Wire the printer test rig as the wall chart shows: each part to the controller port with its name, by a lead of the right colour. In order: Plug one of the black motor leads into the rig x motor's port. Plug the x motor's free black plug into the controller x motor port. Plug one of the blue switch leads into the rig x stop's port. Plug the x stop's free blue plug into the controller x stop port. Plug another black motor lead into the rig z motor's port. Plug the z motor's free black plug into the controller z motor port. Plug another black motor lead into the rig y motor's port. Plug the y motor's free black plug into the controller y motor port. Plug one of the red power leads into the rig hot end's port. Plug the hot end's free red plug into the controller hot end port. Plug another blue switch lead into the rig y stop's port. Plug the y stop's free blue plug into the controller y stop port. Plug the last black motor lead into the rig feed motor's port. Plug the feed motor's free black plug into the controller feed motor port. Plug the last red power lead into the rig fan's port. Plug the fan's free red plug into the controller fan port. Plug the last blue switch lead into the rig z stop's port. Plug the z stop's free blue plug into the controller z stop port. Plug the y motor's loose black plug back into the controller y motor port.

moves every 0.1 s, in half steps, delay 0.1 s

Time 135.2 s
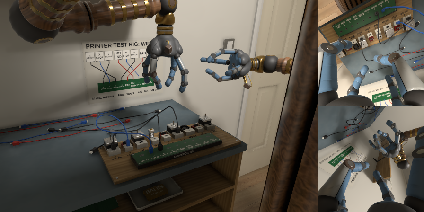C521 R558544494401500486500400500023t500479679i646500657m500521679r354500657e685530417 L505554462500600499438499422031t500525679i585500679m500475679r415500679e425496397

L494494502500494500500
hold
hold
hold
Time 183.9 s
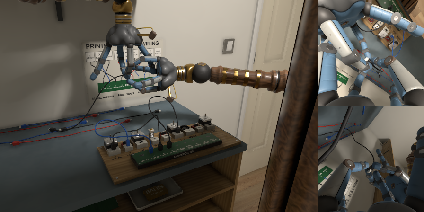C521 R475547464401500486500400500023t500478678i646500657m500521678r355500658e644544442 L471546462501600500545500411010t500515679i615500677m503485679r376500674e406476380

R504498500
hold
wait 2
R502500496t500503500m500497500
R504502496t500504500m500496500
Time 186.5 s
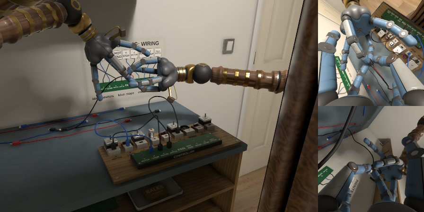C521 R475548464401501486499400500005t500488677i618500675m500513678r377500674e644544441 L469546461563570533546500411022t500521679i627500671m502479679r368500668e408517335

L498510498531500443500i514500490r490500492
Rr501500500 L500512496529498443500i512500491r494500495e593608468
Rr501500500 L502512496529498443500e596596486
L502512498531498441500i503500497r497500497e602588506
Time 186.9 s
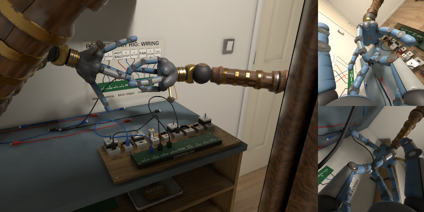C521 R475548464401501486499400500005t500488677i616500677m500513678r380500676e644544441 L469547461583535544547500411023t500521679i642500661m500479679r357500660e422536327

Rr503500501 L502512498527500448500i501500499r498500498e588568518
L504508500519500462500i501500499e560542521
Rm500466475r503500501 L504504500510500478500r497500497e532520517
L504500498504500492500
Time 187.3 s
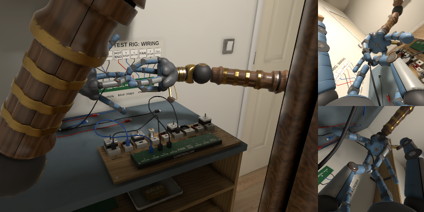C521 R475548464401501486499400500005t500488677i616500677m500513678r383500676e644544441 L469548461588493547547500412023t500521679i646500658m500479679r356500660e441551329

hold
hold
hold
hold
hold
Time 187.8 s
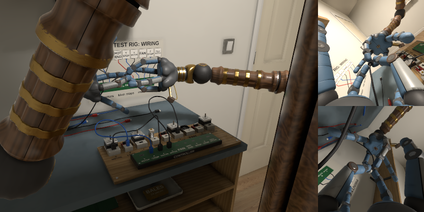C521 R475548464401500486500400500005t500488677i616500677m500513678r384500677e644544441 L469548461587489547547500412023t500521679i646500658m500479679r356500660e442552329

L504498498
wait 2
Lt500499500r498500498
Lt500495500m500505500
hold
Lt500494500
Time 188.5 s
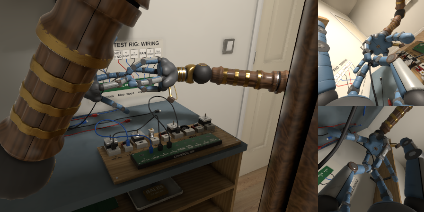C521 R475548464401500486500400500005t500488677i616500677m500513678r384500677e644544441 L470548461587489547547500412021t500520679i646500658m500479679r357500660e443552329

Lt500494500m500505500
Lt500494500m500505500
Lt500493495i499500501m500511494
Lt500481486i494500505m500529479r501500500
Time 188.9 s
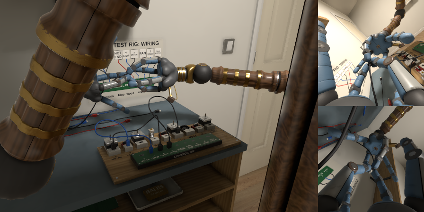C521 R475548464401500487500400500005t500488677i616500677m500513678r384500677e644544441 L469548461587489547547500412012t500514680i646500658m500483680r357500661e443552329

Lt500470477i493500506m500542464r504500504
Lt500468475i492500506m500543462r507500506
Lt500468476i492500506r507500505
Li492500506m499542464r507500505
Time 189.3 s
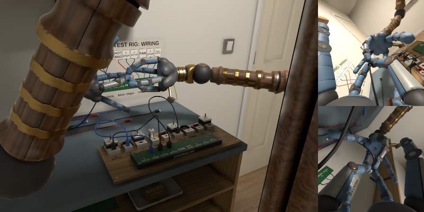C521 R475548464401500486500400500005t500488677i616500677m500513678r384500677e644544441 L470548461588489547547500412008t500513678i639500663m501486678r362500665e443552329

Li492500505r507500504
Rt500519487m499467476 Li492500505r507500504
Rt500510494m499483490 Li492500505r507500504
Rt500499500m501500500 Li492500505r508500504
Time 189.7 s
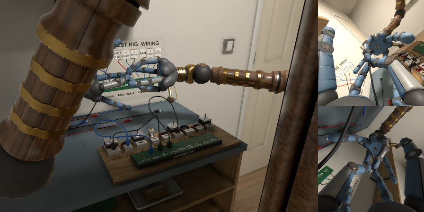C521 R475548464401500486500400500005t500488677i616500677m500513678r384500677e644544441 L470548461588489547547500412008t500513678i629500670m500486678r372500671e443552329

Rm500501500 Li491500505r507500504
Rt500499500m500501500 Lr506500503
Rt500499499m500501499 Li495500502r505500502
Rt500497499m500503499
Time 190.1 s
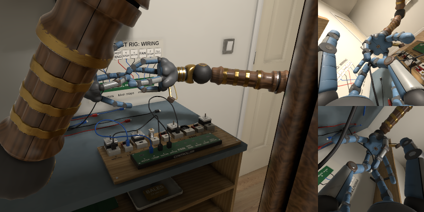C521 R475548464401500486500400500010t500485678i616500677m500515679r384500677e644544441 L470548461587489547547500412008t500513678i620500675m500486678r380500675e443552329

Rt500493500i514500493m500507499r486500493 Li497500501r503500501
Rt500494501i520500489m500506500r483500491
Ri520500488r483500490
Rt500499501i515500489r484500489
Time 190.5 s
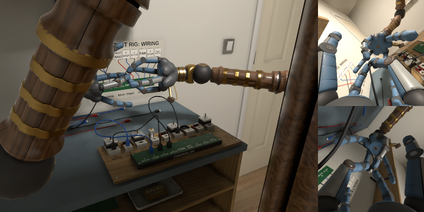C521 R475548464401500486500400500021t500479678i627500672m500520678r374500672e644544441 L470548461587489547547500412008t500513678i616500677m500486678r384500677e443552329

R508498498i511500491r486500489
R518498500i508500493
R544498505i505500496r494500495
R574498509i503500498e551496469
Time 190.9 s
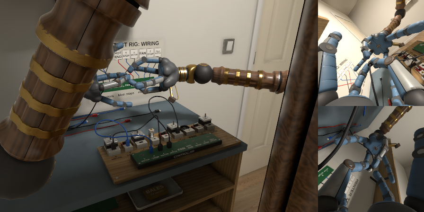C521 R477548464401500487499400500023t500478679i643500660m500521678r357500660e646544440 L469548461587489547547500412008t500513678i616500677m500486678r384500677e443552329

R600496514e569492459 L506500496502506506500
R620496516e577490447 L508504490506514516500
R628492524e577486447 L512508482509526532500
R625484536e569478457 L517514472515538548500
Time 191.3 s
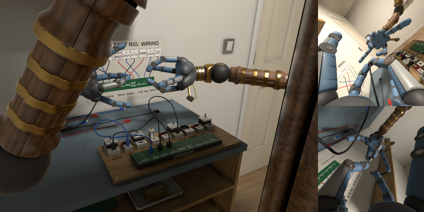C521 R501548468401501487499400500023t500478679i646500657m500521678r354500657e666541427 L471549460591495540540507409008t500513678i616500677m500486678r384500677e436548333

R607480540e553478471 L521518466519546558500
R579480533e532482485 L523518464519550562500
R548486521e516490494 L525518464519552562500
R520492508e502498502 L525518462519552564500
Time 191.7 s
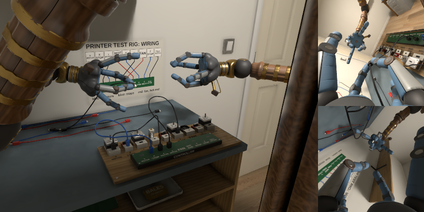C521 R522544476401501487499400500023t500478679i646500658m500521678r354500657e675537422 L475555452594534509499529404007t500513678i616500677m500486678r384500677e420532343

Re496502504 L527518460519550564500
L529516461519550562500
L529518461519552562500e465424557
L529520461519552564500
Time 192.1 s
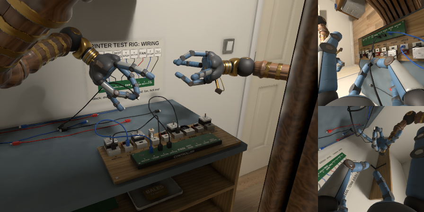C521 R523543476401500486500400500023t500478679i646500658m500521678r354500657e675537422 L481561443565574485448530420007t500513678i616500677m500486678r384500677e411516353

L529522461519548562500
L529528463519546556500
L523544468513536544500
L514564478507522528500e511492536
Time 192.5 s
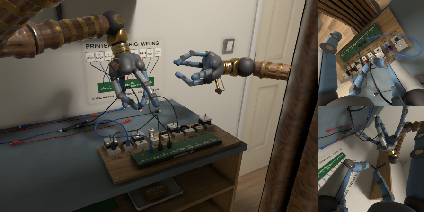C521 R523543477401500486500400500023t500478679i646500658m500521678r354500657e675537422 L484567435524595482417510445007t500513678i616500677m500486678r384500677e408506362

L508576488504512514500
L500576494
L500562496
L500540496
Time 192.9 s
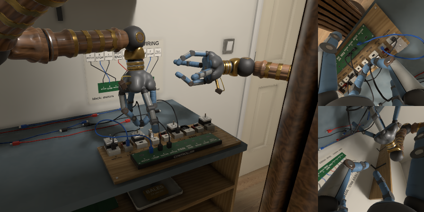C521 R523543477401500486500400500023t500478679i646500658m500521678r354500657e675537422 L486585433509598483411500455007t500513678i616500677m500486678r384500677e412510366

L500520498
L500508498
hold
hold
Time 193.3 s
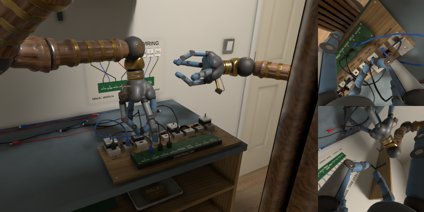C521 R523543476401500486500400500023t500478679i646500658m500521678r354500657e675537422 L486589433509598483411500455007t500513678i616500677m500486678r384500677e412511366

hold
hold
hold
R498500496 L498498496
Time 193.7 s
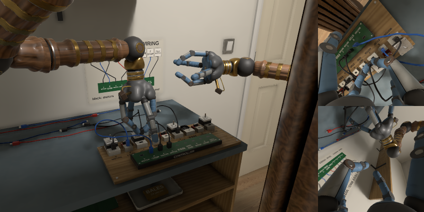C521 R523543477401500486500400500023t500478679i646500658m500521678r354500657e675537422 L486589433509598483411500455007t500513678i616500677m500486678r384500677e412511366

hold
L498500498
R500498498
hold
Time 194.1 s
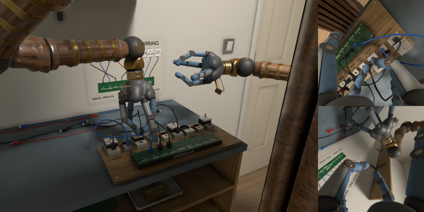C521 R523544476401500486500400500023t500478679i646500658m500521678r354500657e675537422 L486589433509598483411500455007t500513678i616500677m500486678r384500677e412511365

hold
L500510498502500502500
L500520498
L500520498
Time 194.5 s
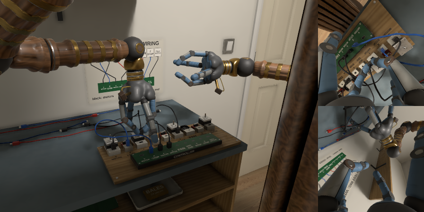C521 R523544476401500486500400500023t500478679i646500658m500521678r354500657e675537422 L486591433508598484411500455007t500513678i616500677m500486678r384500677e413512365

L500518498
L500514498
L500510498
L500510496
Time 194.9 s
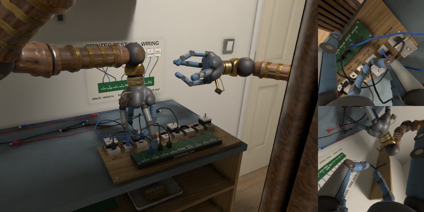C521 R523544476401500486500400500023t500478679i646500658m500521678r354500657e675537422 L486595433508598484411500455007t500513678i616500677m500486678r384500677e413513365

L500510496
hold
hold
hold
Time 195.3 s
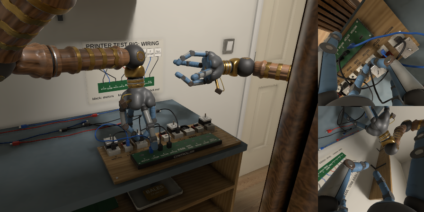C521 R523544476401500486500400500023t500478679i646500658m500521678r354500657e675537422 L486596433508598484411500455007t500513678i616500677m500486678r384500677e414514365

L500508498
L500510498
L500512496
L502514496
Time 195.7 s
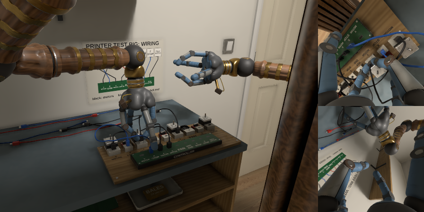C521 R523544476401500486500400500023t500478679i646500658m500521678r354500657e675537422 L485596433508598484411500455007t500513678i616500677m501486677r384500677e414514365

hold
hold
L500506498
hold
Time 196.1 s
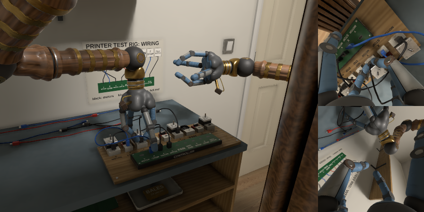C521 R523544476401500486500400500023t500478679i646500658m500521678r354500657e675537422 L485597433508598484411500455007t500513678i616500677m500486677r384500677e414514365

hold
Lt500505497i497500501m500498498r505500501
Lt500512499m500492501r507500502
Lt500512499r507500502
